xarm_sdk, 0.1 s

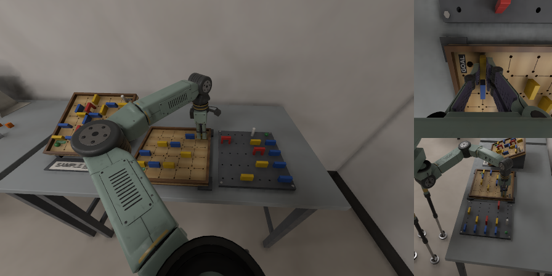R 766 59 45, 0 -1 -100, -100 0 0, 11. Base. Camera 239 5 495, 74 4 -67, 6 -100 0
arm.set_servo_cartesian([766.2, 58.6, 44.9, -179.9, -0.4, -89.8])
arm.set_gripper_position(78)
base.move(0.0, 0.0, 0.0)

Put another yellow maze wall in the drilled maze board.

arm.set_servo_cartesian([766.2, 58.6, 42.9, -179.9, -0.4, -89.8])
arm.set_gripper_position(157)
base.move(-0.1, -0.2, 0.0)
